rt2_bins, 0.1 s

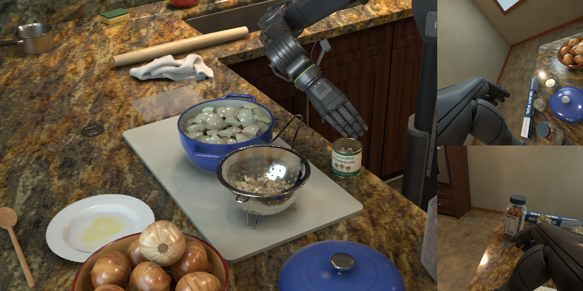R 307 -230 192, -26 50 -83, 82 56 8, 81, tips 13 -10 103, 18 89 104, 3 90 105, -11 90 102, -24 88 86. L 403 -82 600, 0 0 -100, -100 0 0, 81, tips 13 10 103, 18 -89 104, 3 -90 105, -11 -90 102, -24 -88 86. Camera 1559 -98 890, -81 -28 -52, -30 95 -5

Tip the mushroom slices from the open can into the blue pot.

0 118 127 122 129 131 116 0 128 128 128 128 128 128 128 128 128 128 128 128 128 128 128 128 128 128 128 128 128 0 128 128 128 128 128 128 128 128 128 128 128 128 128 128 128
